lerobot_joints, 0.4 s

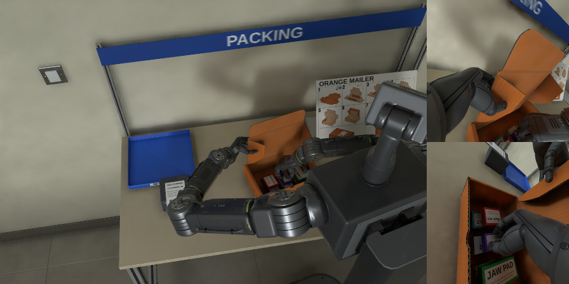R joints 43 31 -78 107 35 -59 26, 417 -5 60, -6 -7 -100, 65 76 -9, 18, tips 13 24 105, 17 55 105, 4 55 105, -10 55 102, -23 57 92. L joints 51 52 -79 94 139 -18 -8, 515 87 176, -19 -87 -46, -98 22 0, 20, tips 13 -23 104, 19 -55 105, 4 -55 105, -10 -54 102, -23 -51 92. Torso joints 832. Base. Camera -333 519 1327, 62 -20 -76, -36 -93 -5
{"right_j1.pos": 43.0, "right_j2.pos": 31.2, "right_j3.pos": -77.8, "right_j4.pos": 107.0, "right_j5.pos": 34.7, "right_j6.pos": -59.1, "right_j7.pos": 26.5, "right_grip.pos": 22, "right_thumb_x.pos": 13.1, "right_thumb_y.pos": 24.2, "right_thumb_z.pos": 104.7, "right_index_x.pos": 17.5, "right_index_y.pos": 54.8, "right_index_z.pos": 105.1, "right_middle_x.pos": 3.8, "right_middle_y.pos": 54.7, "right_middle_z.pos": 105.1, "right_ring_x.pos": -10.3, "right_ring_y.pos": 55.0, "right_ring_z.pos": 102.3, "right_little_x.pos": -23.1, "right_little_y.pos": 57.0, "right_little_z.pos": 92.2, "left_j1.pos": 51.4, "left_j2.pos": 52.3, "left_j3.pos": -78.7, "left_j4.pos": 94.3, "left_j5.pos": 139.2, "left_j6.pos": -18.0, "left_j7.pos": -8.1, "left_grip.pos": 24, "left_thumb_x.pos": 12.7, "left_thumb_y.pos": -22.8, "left_thumb_z.pos": 103.7, "left_index_x.pos": 18.9, "left_index_y.pos": -55.5, "left_index_z.pos": 105.0, "left_middle_x.pos": 4.1, "left_middle_y.pos": -54.6, "left_middle_z.pos": 105.0, "left_ring_x.pos": -10.1, "left_ring_y.pos": -53.9, "left_ring_z.pos": 102.5, "left_little_x.pos": -22.9, "left_little_y.pos": -51.3, "left_little_z.pos": 92.0, "t1.pos": 832.5, "forward.pos": 0.0, "left.pos": 0.0, "turn_left.pos": 0.0}

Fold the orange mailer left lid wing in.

{"right_j1.pos": 42.8, "right_j2.pos": 31.0, "right_j3.pos": -78.1, "right_j4.pos": 106.1, "right_j5.pos": 34.9, "right_j6.pos": -59.0, "right_j7.pos": 26.2, "right_grip.pos": 27, "right_thumb_x.pos": 12.8, "right_thumb_y.pos": 23.4, "right_thumb_z.pos": 104.8, "right_index_x.pos": 18.5, "right_index_y.pos": 59.9, "right_index_z.pos": 107.1, "right_middle_x.pos": 3.5, "right_middle_y.pos": 57.0, "right_middle_z.pos": 106.4, "right_ring_x.pos": -10.3, "right_ring_y.pos": 55.4, "right_ring_z.pos": 102.3, "right_little_x.pos": -23.0, "right_little_y.pos": 57.7, "right_little_z.pos": 92.2, "left_j1.pos": 53.2, "left_j2.pos": 52.7, "left_j3.pos": -80.2, "left_j4.pos": 94.6, "left_j5.pos": 137.7, "left_j6.pos": -19.5, "left_j7.pos": -7.4, "left_grip.pos": 51, "left_thumb_x.pos": 12.3, "left_thumb_y.pos": -9.7, "left_thumb_z.pos": 103.8, "left_index_x.pos": 17.5, "left_index_y.pos": -63.9, "left_index_z.pos": 105.1, "left_middle_x.pos": 3.4, "left_middle_y.pos": -63.1, "left_middle_z.pos": 105.0, "left_ring_x.pos": -10.0, "left_ring_y.pos": -64.0, "left_ring_z.pos": 102.1, "left_little_x.pos": -23.2, "left_little_y.pos": -65.3, "left_little_z.pos": 92.0, "t1.pos": 831.9, "forward.pos": 0.1, "left.pos": 0.0, "turn_left.pos": 0.0}
